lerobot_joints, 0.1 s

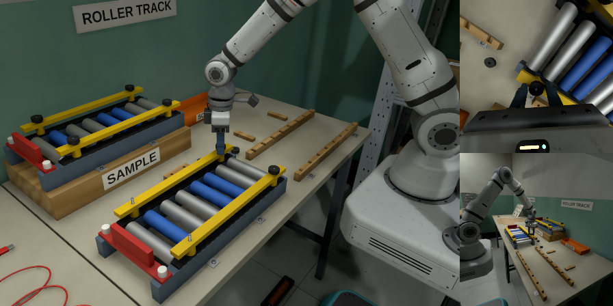R joints -22 33 106 0 41 161, 541 198 103, 0 -1 -100, -67 75 0, 37. Torso joints 539. Base. Camera -51 850 622, 55 -65 -52, -75 -66 2
{"j1.pos": -22.4, "j2.pos": 33.4, "j3.pos": 106.0, "j4.pos": -0.4, "j5.pos": 40.9, "j6.pos": 161.0, "grip.pos": 34, "t1.pos": 539.4, "forward.pos": 0.0, "left.pos": 0.0, "turn_left.pos": 0.0}

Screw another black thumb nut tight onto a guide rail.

{"j1.pos": -22.5, "j2.pos": 33.3, "j3.pos": 106.0, "j4.pos": -0.5, "j5.pos": 40.9, "j6.pos": 134.7, "grip.pos": 38, "t1.pos": 539.4, "forward.pos": 0.1, "left.pos": -0.1, "turn_left.pos": 0.0}
